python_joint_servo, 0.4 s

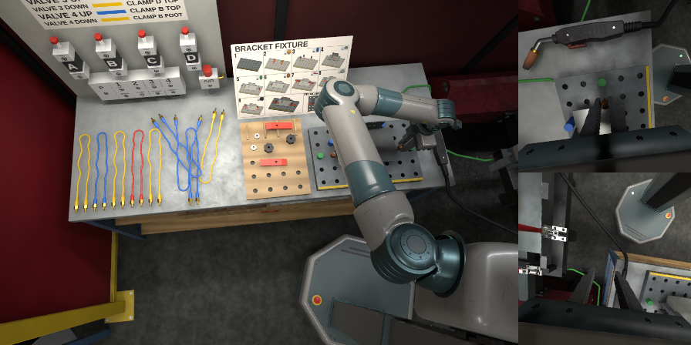R joints 83 43 -93 125 -99 87 -118, 486 -183 161, 0 0 -100, -34 94 0, 46. L joints 76 30 -99 108 -107 79 10, 534 104 57, 0 1 -100, -94 -33 0, 17. Torso joints 789. Base. Camera -40 532 1199, 29 6 -96, 24 -97 2
right.servo_j([1.446, 0.758, -1.617, 2.181, -1.727, 1.516, -2.061])
right.gripper.move(0.046)
left.servo_j([1.332, 0.516, -1.728, 1.884, -1.865, 1.384, 0.179])
left.gripper.move(0.017)
torso.move(0.789)
base.move(0.000, 0.000, 0.000)

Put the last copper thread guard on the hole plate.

left.servo_j([1.294, 0.508, -1.745, 1.854, -1.905, 1.356, 0.171])
left.gripper.move(0.000)
